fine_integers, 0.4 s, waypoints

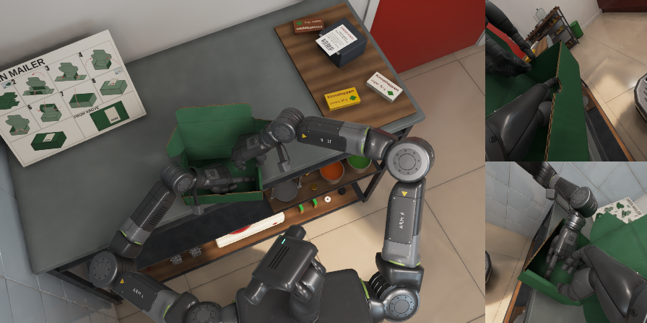R 495 46 957, 1 -2 -100, 10 99 -2, 25, tips 15 27 125, 21 67 125, 4 67 125, -12 68 122, -27 70 110. L 476 138 841, 1 -6 -100, -25 97 -6, 0, tips 32 -84 86, 30 -143 97, 5 -41 63, -10 -37 59, -22 -37 54. Base. Camera -51 112 2191, 41 -3 -91, -17 -98 -4
49525,4624,95731,1641,31231,-310,2518,1523,2694,12468,2098,6732,12526,421,6691,12496,-1227,6773,12161,-2706,6961,10955,47628,13759,84133,-3924,31080,-907,0,3199,-8368,8559,3036,-14341,9724,542,-4055,6324,-1013,-3750,5892,-2203,-3743,5425,0,0,0

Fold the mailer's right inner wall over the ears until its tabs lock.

49540,4625,95502,1551,31345,-34,2274,1687,2954,12389,2099,6698,12542,548,6607,12379,-1225,6791,12166,-2697,6922,10953,47628,13759,84133,-3725,31083,-679,281,3081,-7511,8708,2633,-14743,9151,540,-4002,6437,-1019,-3751,5900,-2176,-3794,5491,-32,60,0
